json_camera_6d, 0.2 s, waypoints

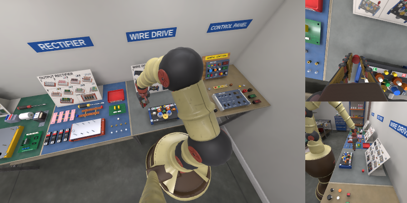R -72 24 891, -1 50 86, 89 -39 24, 25. Base. Camera 1730, 0 -51 -86
{"arm": {"position": [-0.072, 0.024, 0.891], "rotation": [-0.461, -0.769, 0.443, 0.887, -0.393, 0.241], "gripper": 0.025}, "base": [0.000, 0.000, 0.000]}

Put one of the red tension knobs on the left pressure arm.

{"arm": {"position": [-0.055, 0.020, 0.871], "rotation": [-0.600, -0.687, 0.410, 0.800, -0.514, 0.310], "gripper": 0.016}, "base": [0.000, 0.000, 0.000]}
